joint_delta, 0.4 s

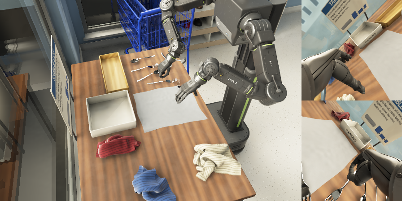R joints 73 23 -108 107 26 -66 89, 466 6 883, 1 0 -100, 96 27 1, 0, tips 14 33 90, 16 42 91, 6 37 54, -8 36 48, -19 35 43. L joints 4 60 -2 130 46 -81 35, 444 316 1020, 0 0 -100, -100 0 0, 81, tips 13 10 103, 18 -89 104, 3 -90 105, -11 -90 102, -24 -88 86. Torso joints 797. Base. Camera 792 1087 1906, -14 -66 -74, -97 25 -3

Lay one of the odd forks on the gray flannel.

R483658495621450498503501t501504498i501496498m500500500r500500500l501499501 L500500500500499500500500 B500500500
